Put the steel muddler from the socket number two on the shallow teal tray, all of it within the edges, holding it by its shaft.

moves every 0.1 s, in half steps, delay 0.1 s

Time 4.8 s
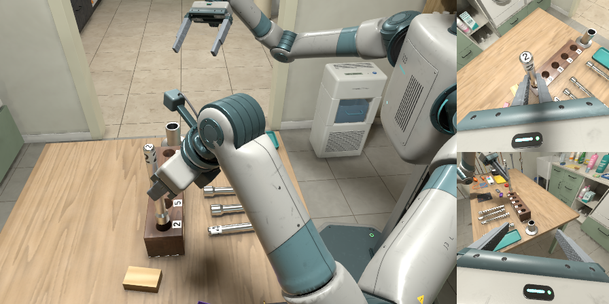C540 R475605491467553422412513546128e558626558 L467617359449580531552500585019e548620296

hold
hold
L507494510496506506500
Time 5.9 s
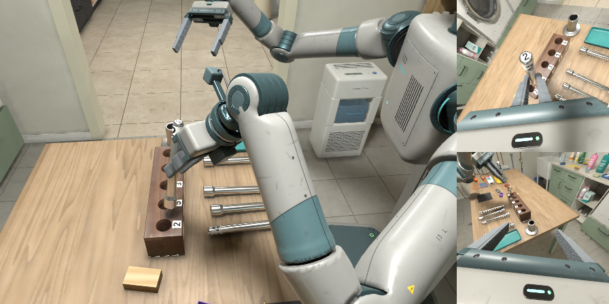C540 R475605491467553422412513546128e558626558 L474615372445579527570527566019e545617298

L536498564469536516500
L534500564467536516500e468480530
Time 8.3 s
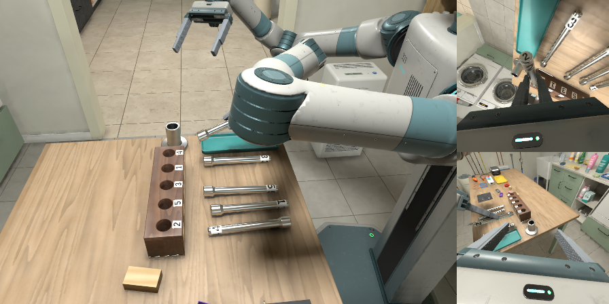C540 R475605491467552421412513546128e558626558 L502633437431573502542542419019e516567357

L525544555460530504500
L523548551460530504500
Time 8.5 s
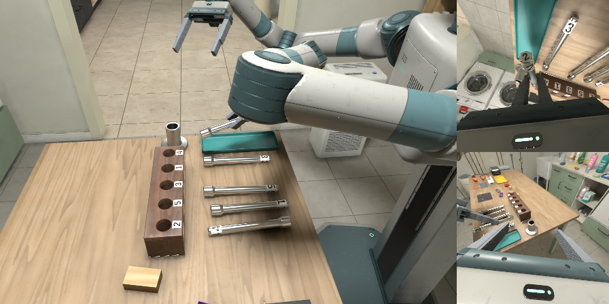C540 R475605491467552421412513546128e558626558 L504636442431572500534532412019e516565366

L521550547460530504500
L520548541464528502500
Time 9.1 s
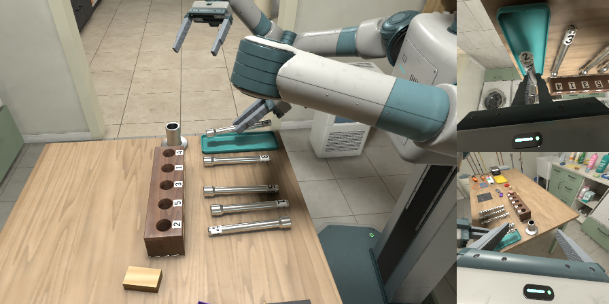C540 R475605491467552421412513546128e558626558 L507648452429570494513504401019e517567388

hold
hold
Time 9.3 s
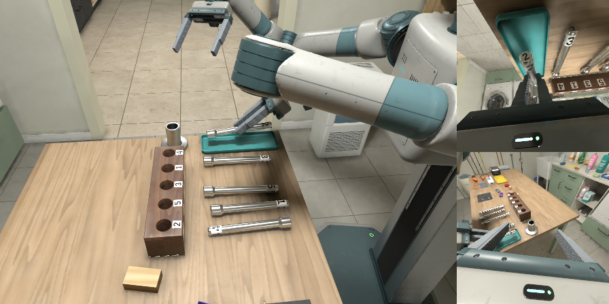C540 R475605491467552421412513546128e558626558 L508650453429570493511501401019e518567391

L502498498
L502498498500500502500
hold
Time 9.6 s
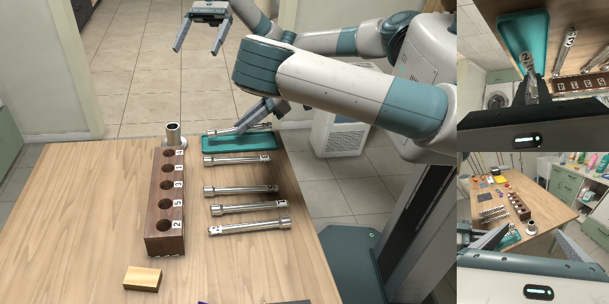C540 R475605491467552421412513546128e558626558 L508650453429570493511500401019e518567391

L502504498
L502514498
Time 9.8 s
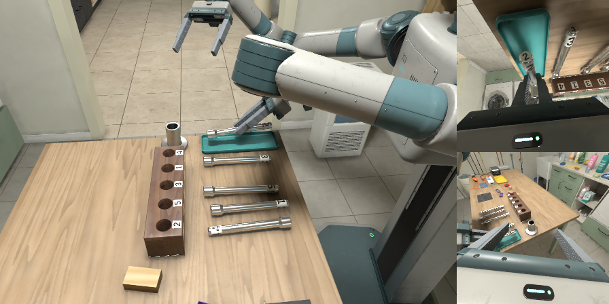C540 R475605491467552421412513546128e558626558 L508650453429570493510500401019e518568391

L502526498
L502534498
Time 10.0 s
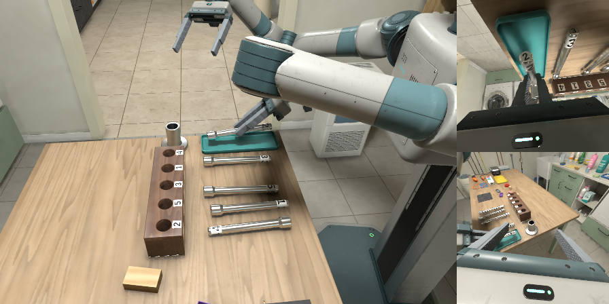C540 R475605491467552421412513546128e558626558 L508652453429570493511500401019e518568392

L502536498
L506536498
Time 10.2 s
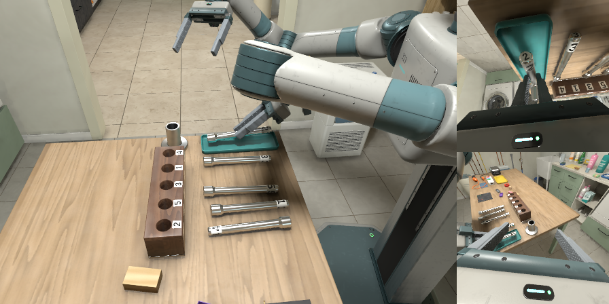C540 R475605491467552421412513546128e558626558 L508655453428569493511500401019e518570392

L506532498
L506526498
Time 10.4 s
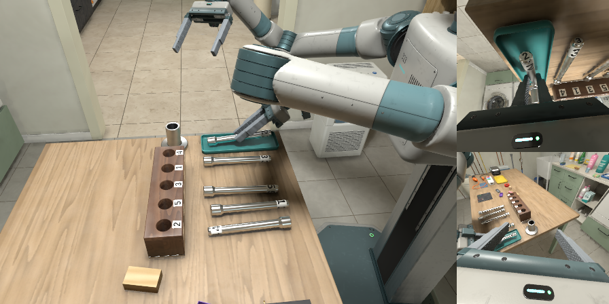C540 R475605491467552421412513546128e558626558 L508657453428569492511500401019e517573393

L506522498
hold
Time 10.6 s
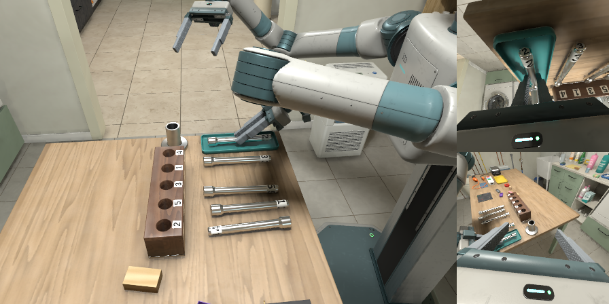C540 R475604491467552421412513546128e558626558 L508660453427568492511500401019e517575394

hold
hold
L502506498498502496521
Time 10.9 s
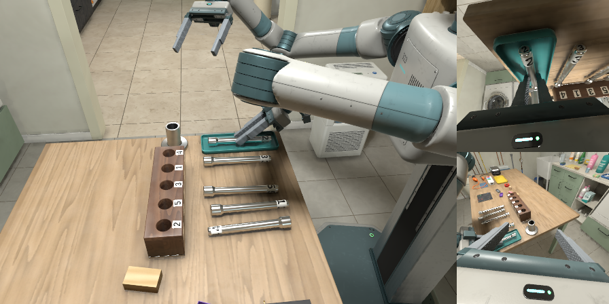C540 R475605491467552421412513546128e558626558 L508660453427568492511500401019e517575395

L502504498
L502502498
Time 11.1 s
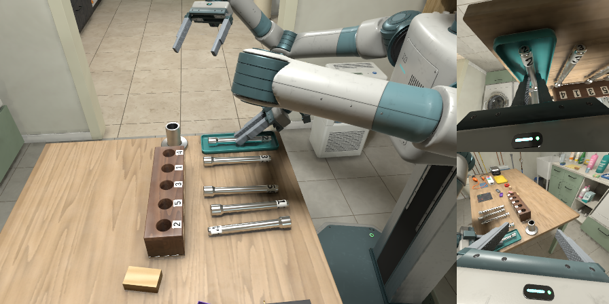C540 R475605491467552421412513546128e558626558 L509660453427568492511500401019e517575395

L502490498
L504476498502500498500
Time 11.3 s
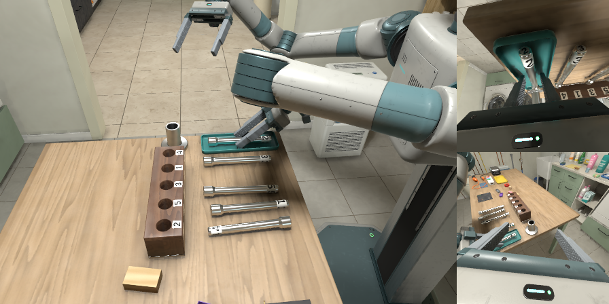C540 R475605491467552421412513546128e558626558 L509661453428569492510499400040e517575394

L510460499502500496510
L520438499502500494500
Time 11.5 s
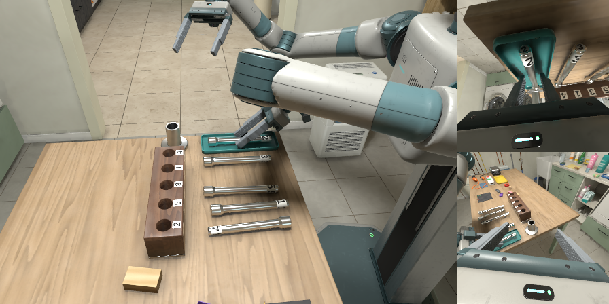C540 R475605491467552421412513546128e558626558 L509660453428569493510500400040e517575394

L534420502500500494521
L550410503500500494500e520414507
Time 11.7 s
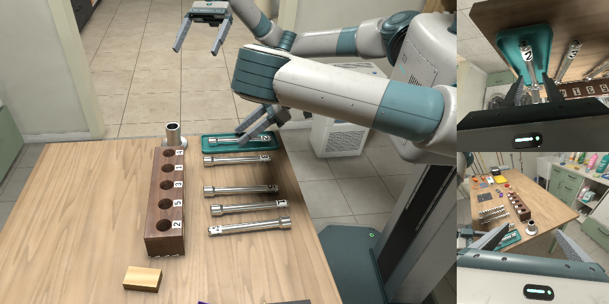C540 R475605491467552421412513546128e558626558 L510656453430571493510500400050e517572393

L562414504500500492504e527406516
L562428506
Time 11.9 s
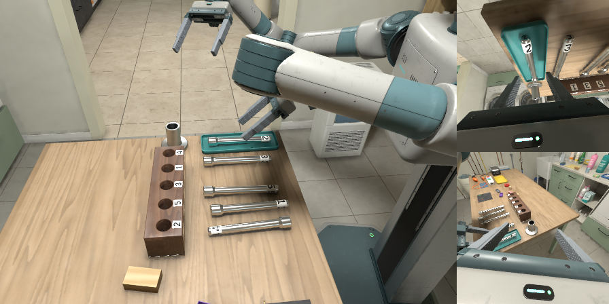C540 R475605491467552421412513546128e558626558 L513649454431572493510500400071e519566393

L556446503500498494500
L536466502
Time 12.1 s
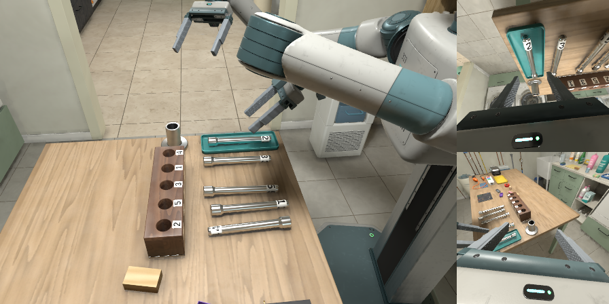C540 R475604491467552421412513546128e558626558 L518642454432573494510500400075e521558394

L518482499
hold
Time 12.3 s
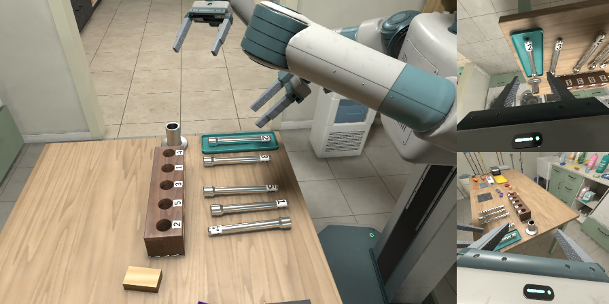C540 R475605491467552421412513546128e558626558 L522639455433574493510500401075e522555396

hold
hold
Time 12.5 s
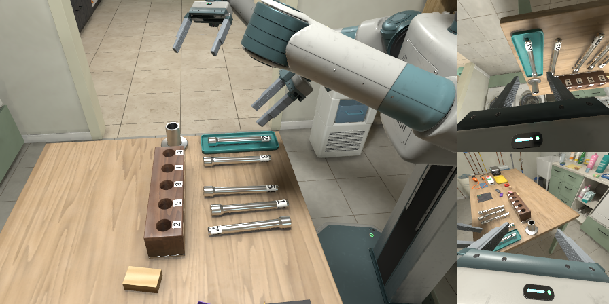C540 R475605491467552421412513546128e558626558 L523638455434574493510500401075e523554396

hold
hold
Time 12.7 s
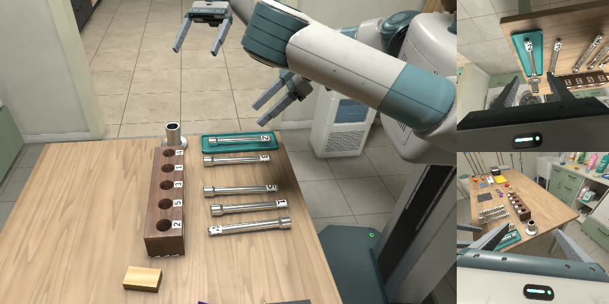C540 R475605491467552421412513546128e558626558 L523638455434574493510500401075e523554396

hold
hold
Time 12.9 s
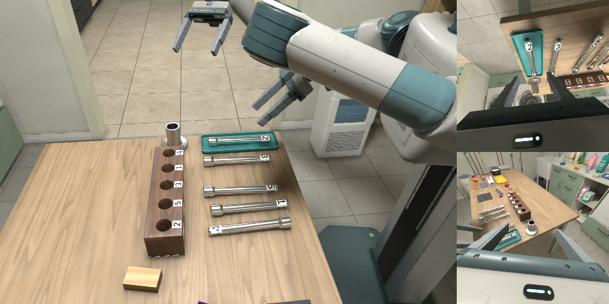C540 R475605491467552421412513546128e558626558 L523638455434574493510500401075e523554396

hold
hold
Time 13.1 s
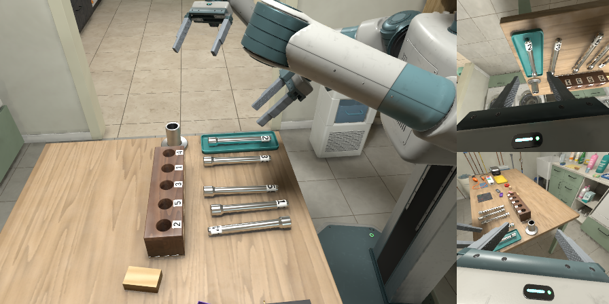C540 R475605491467552421412513546128e558626558 L523638455434574493510500401075e523554396

hold
hold
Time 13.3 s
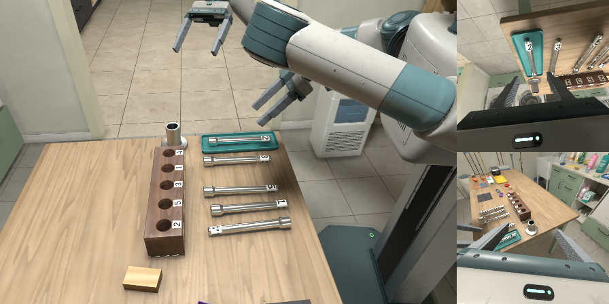C540 R475605491467552421412513546128e558626558 L523638455434574493510500401075e523554396

done
